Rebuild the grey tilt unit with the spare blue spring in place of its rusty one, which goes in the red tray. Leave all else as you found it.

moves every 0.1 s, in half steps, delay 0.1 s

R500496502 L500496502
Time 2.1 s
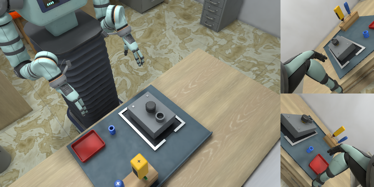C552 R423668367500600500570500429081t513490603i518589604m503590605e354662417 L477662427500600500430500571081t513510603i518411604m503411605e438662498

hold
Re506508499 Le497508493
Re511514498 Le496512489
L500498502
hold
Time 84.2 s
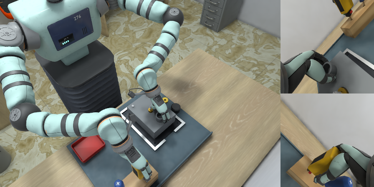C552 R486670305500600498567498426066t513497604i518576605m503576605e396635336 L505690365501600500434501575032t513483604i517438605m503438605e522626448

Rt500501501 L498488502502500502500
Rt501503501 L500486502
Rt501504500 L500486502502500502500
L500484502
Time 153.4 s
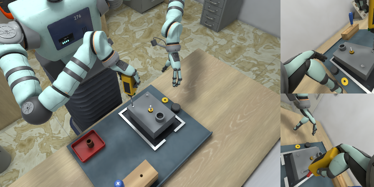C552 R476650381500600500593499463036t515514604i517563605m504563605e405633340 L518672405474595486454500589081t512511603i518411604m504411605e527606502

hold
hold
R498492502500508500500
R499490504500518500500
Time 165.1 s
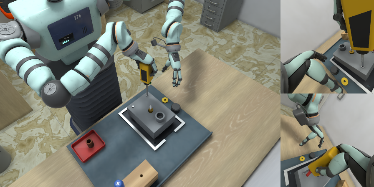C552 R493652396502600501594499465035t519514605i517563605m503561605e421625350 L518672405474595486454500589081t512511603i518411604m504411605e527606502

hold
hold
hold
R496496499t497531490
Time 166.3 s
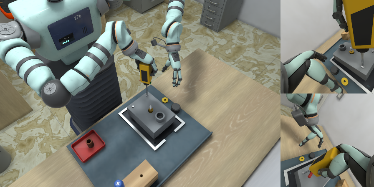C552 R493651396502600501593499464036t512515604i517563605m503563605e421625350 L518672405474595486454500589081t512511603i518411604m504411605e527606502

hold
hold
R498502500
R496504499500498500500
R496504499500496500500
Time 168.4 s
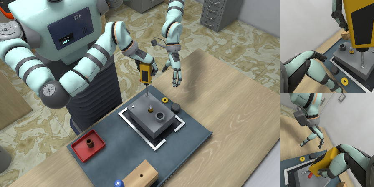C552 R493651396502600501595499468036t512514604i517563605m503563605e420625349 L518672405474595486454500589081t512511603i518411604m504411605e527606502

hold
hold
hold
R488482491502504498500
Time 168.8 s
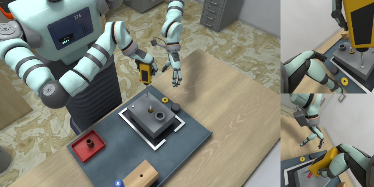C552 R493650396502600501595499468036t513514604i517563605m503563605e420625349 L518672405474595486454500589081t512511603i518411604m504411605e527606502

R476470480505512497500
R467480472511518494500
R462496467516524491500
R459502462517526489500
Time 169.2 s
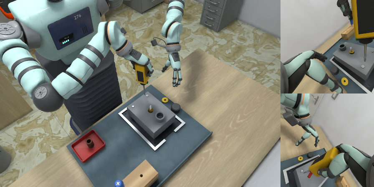C552 R488647391506600508591498458036t513514604i517563605m503563605e416624345 L518672405474595486454500589081t512511603i518411604m504411605e527606502

R459502462519526490500 L494496499
R459502464518526492500 L480486489497496503500
R459502464518528492500 L460476477494494507500
R459502464518528492500 L442468467494490511500
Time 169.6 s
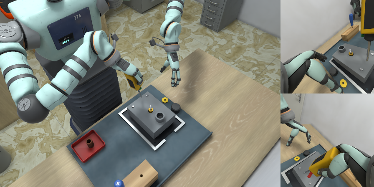C552 R480649383517597519580498440036t513514604i517563605m503563605e405628338 L515671403472595484452500588081t512511603i518411604m504411605e528607501

R459504464518526492500 L431462460493488513500
R459504462517526489500e444528484 L425458457491488512500
R459504462517526489500 L424456455491488514500
R464504470516524493500 L426458455491488514500
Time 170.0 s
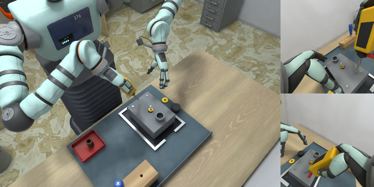C552 R472650375529592528566502425036t513514604i517563605m503563605e392632333 L500663394465591476444500583081t512511603i518411604m504411605e529609493

R469500475513520495500 L427458458491488514500
R476500480510516494500 L434462463491488512500
R482500488507512495500 L443468469492490510500
R489498494 L458476477494494507500
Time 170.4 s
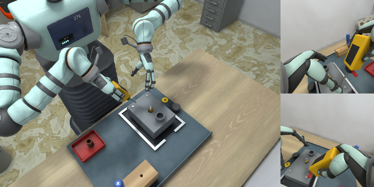C552 R466651370538587531555506417036t513514604i517563605m503563605e382635331 L485654384459585467437500578081t512511603i518411604m504411605e531612480

L472484486497496505500
L483490494497496503500
L490492498
hold
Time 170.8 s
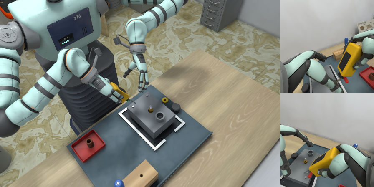C552 R465651369538587532554507416036t513514604i517563605m503563605e380635331 L479651381457583463434499575081t512511603i518411604m504411605e530614473

hold
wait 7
R499494504
hold
hold
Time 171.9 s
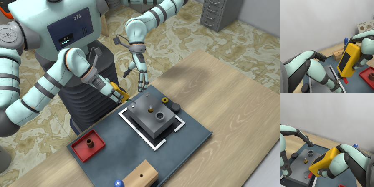C552 R465651369538587532554507416036t513514604i517563605m503563605e380635331 L479651381457583463434499575081t512511603i518411604m504411605e530614472

hold
L489516494500502502500e497512487
L481536486e495526474
L476544480500502500500e493538466
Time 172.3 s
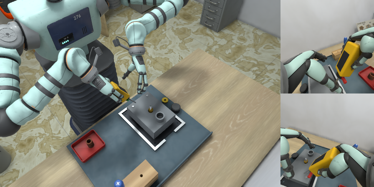C552 R465651369538587532554507416036t513514604i517563605m503563605e381635331 L478654380456582464435499576081t512511603i518411604m504411605e530615471

L476544478502502500500e493540468
L482534480e491536474
L489524483e494526482
L497512485
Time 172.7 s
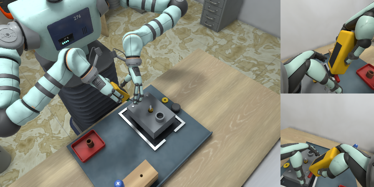C552 R465651369538587532554507416036t513514604i517563605m503563605e381635331 L474663375455582465436498577081t512511603i518411604m504411605e528622464

L505504485
L510500484
L512498484
hold
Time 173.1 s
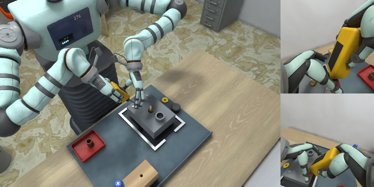C552 R465651369539587531553507416036t513515604i517563605m503563605e381635331 L475665371455582465436498577081t512514602i518411604m504411605e527624462

L500496500t501496501
L490490518t501495502
L486482536t501495502
L498466538t501498501
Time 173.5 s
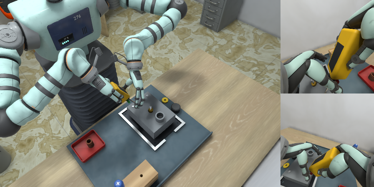C552 R465651369538587532553507416036t513514604i517563605m503563605e381635331 L475664373455582465436498577081t513511603i518411604m504411605e527624462

L514452532500502500500t500501500
L517456524
L513466517
L507480508
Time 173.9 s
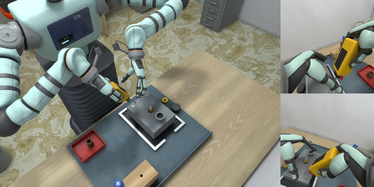C552 R465651369538587532554507416036t513514604i517563605m503563605e381635331 L477656379455582465436498577081t513511603i518411604m504411605e530617469

hold
hold
hold
R506492481497498503500 L514508513503502495500t500493501i500505501m500506500
R516490456492496507500 L532520523509506488500t500487501i500511501m500512500
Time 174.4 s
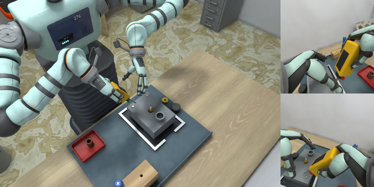C552 R465651369538587532554507416036t513514604i517563605m503563605e381635331 L478654379455582465436498577081t513511603i518411604m504411605e530615471

R522488437488496510500 L545530530513510480500t500487501i500512500m500513500
R527488424485494513500 L554538534513512476500i500512500m500512500
R530488417485492513500 L557542537514514474500t500494499i500511500m500511500e501486535
R531488415485492513500 L559542539516514473500t500496498i500506500m500505500
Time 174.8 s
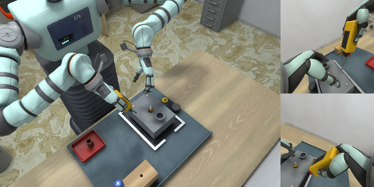C552 R470650356530592526556505418036t513514604i517563605m503563605e381631330 L488662386465590475442500581060t513497606i518424605m504424605e531614478

R530486417483494513500 L559542539516512473500t500493499i500505500m500505500
R530486417483494513500 L557542539516512473500i500505500m500503500
R530486417482492515500 L557544539516512473500t500499500i500502500m500502500
R531486415482492515500 L555546539516512475500t500496500i500503500m500501500
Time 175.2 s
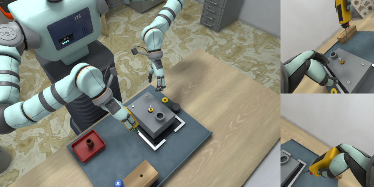C552 R477649336518597517561502421036t513514604i517563605m503563605e385628330 L502672395482598489450501587046t513491604i518432605m504431605e530612485

R529488416483494513500 L545556530513510478500t500499500i500499500
R528490420483494511500 L532566523510508484500
R522496429486494509500 L517568514506504491500
R515504442490496508500 L505564507
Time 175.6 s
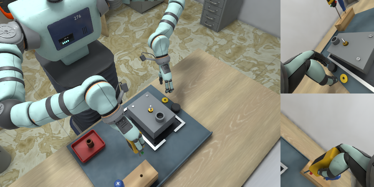C552 R484647317507600506565500424036t513514604i517563605m503563605e393623332 L514686402498600500458500591043t513489604i518433605m504432605e530616489

R507510459 L498548502
R499510475496500499500 L496530501
R497506487 L498516502
R497500495 L496506501
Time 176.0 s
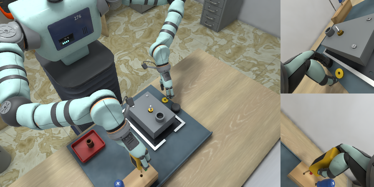C552 R486650306503600502567499425036t513514604i517563605m503563605e397623333 L515697402499600501458499591044t513489604i518433605m504432605e530623488

R498498500
R498496502
hold
hold
hold
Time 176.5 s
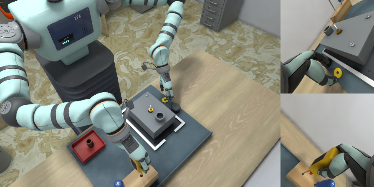C552 R486651305503600501567499425036t513514604i517563605m503563605e397624333 L514699402499600501458499591044t513489604i518433605m504432605e529624488

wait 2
R498508502t502525493i499481494m501492498 L498514500e500506492
R497522503498500502500t501521495i499483496m501493499 L498532500e497520485
R495530503t501519496i500485496m501494499 L498538500
R498536502t501517497i500487497m500495499 L498538500t500497500i500503500m500503500
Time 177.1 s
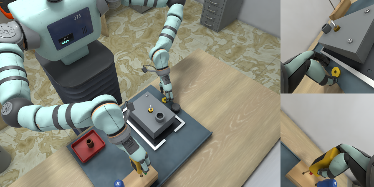C552 R486655306502600500567499425037t513514604i517562605m504563605e396625333 L514704402499600501458499591044t513489604i518433605m504432605e529626486

R498544502t501515497i500488497m500496499 L498530500t500491500i500508500m500508500
R496568501t501511499i500491499m500497500 L498522500t500488500i500512500m500512500
R499558496t500504500i500497500m500499500 L500512498t500498500i500501500m500501500
R496536499t500499500i500501500m501500500 Lt500495499i500503499m500501499
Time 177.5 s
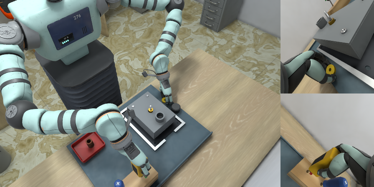C552 R486666306502600500567499425038t513513605i517563605m504564606e396631334 L515710402499600500458500591027t513481604i518441605m504441605e528632485

R495514503m500501500 Lt500491498i500504499m500501499
Rt500499500i500502500m500502500 Lt501490498i500505499
Rt500498500i500502500m500503500 Li500507499m500503500
Rt500494500i500505500m500505500 Lm500503500
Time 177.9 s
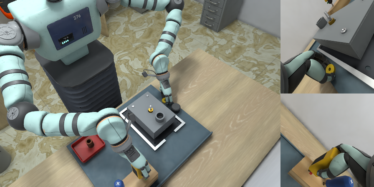C552 R486670306503600500567498425041t513511605i517565605m504565606e395633335 L515710402500600500458500591025t513478604i518440605m504441604e528632485

Rt500489499i500512499m500510499
Rt500488499i500515499m499509499
Rt499490499i501513499m499507500 Lt500492499i499507499m500503499
Ri501503500
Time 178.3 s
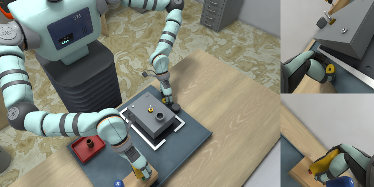C552 R486670306502600500567498425063t513500604i517578605m504575605e396633335 L515710402500600500458500591025t513479604i518441605m504441605e528632485

Ri500498500
Rt500500501i500496501
R498494500t500505501i500497501m500499500 L498498502
R498474500t500511502i500495501m500498500 L498478502
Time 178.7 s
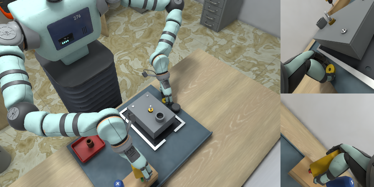C552 R486670306502600500567498425068t512496604i518578605m503577606e395633335 L515710402499600500458500591025t513479604i517441605m503442605e528632485

R500450502t500511501m500497500 L498452502t501491498i500509498m500503499
R497428503t500508500i500496500 L498426502
R493414505t500497499i500502499m500502499 L498408502t501493498i500507498e509438506
R481416512 L498402502t501491498e507432506
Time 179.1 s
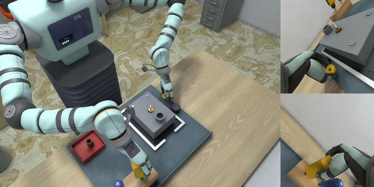C552 R486658306502600500567498425054t513508605i518573606m503574606e396629334 L515698402499600500458500591024t513479604i518442605m503442605e529626487

R466428523i500503500m500502500 L494404499500502500500
R447454538t500498500 L490412490500506500500
R433478547 L484426480500512500500
R433492545 L477452473500522500500
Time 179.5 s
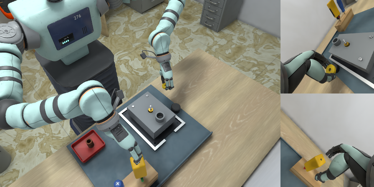C552 R477645312503600499567498425062t512502604i518577605m503577605e390623331 L513678400500600500461500592025t513479604i518442605m503442604e530612488

R442496541 L473476465500530500500
R456496533 L472490461500532500500
R468496524 L470498459498534500500
R483498513 L470500459498534500500
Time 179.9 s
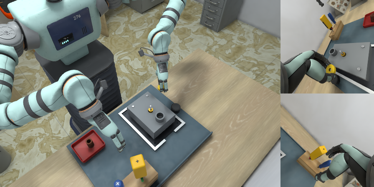C552 R466644320503600499567497425062t512502605i518577606m503577605e379623328 L508674392500600500483500598025t513479604i518442605m503442604e531609483

L468500460500532500500
L468498460500532500500
R498498502 L470498461498532500500
L473498465498528500500
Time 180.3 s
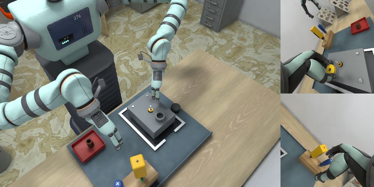C552 R465645321502600500567498425062t512502605i518577606m503577605e377622328 L501674383500600500508500600025t513479604i518442605m503442604e530611473

L475498472500524500500
L482498480500518500500e496498472
L488496487498512500500e496498481
L493496494
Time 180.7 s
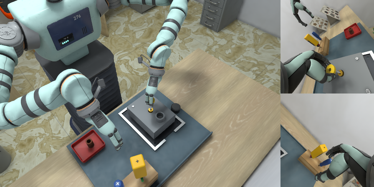C552 R465645321502600500567498425062t512502605i518577606m503577605e377622328 L496674377500600500525500597025t513479604i518442605m503442604e529611466

L494498499500502500500t502490498
L496498499500502500500
hold
hold
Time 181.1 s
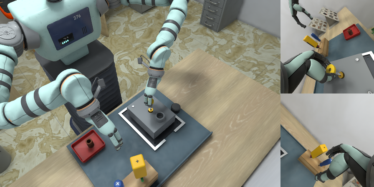C552 R465645321502600500567498425062t512502605i518577606m503577605e377622328 L496674376500600500527500596025t513479604i518442605m503442604e529611464

hold
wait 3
L502512502502500500500
L502526502
L500528502502500502500
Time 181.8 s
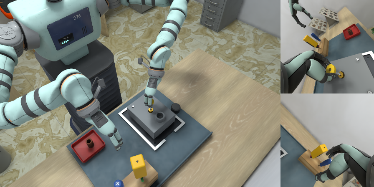C552 R465645321502600500567498425062t512502605i518577606m503577605e377622328 L496676376500600500527500596024t513479604i518442605m503442604e529612464

L500524502
L500520502
L498516502
L498518502
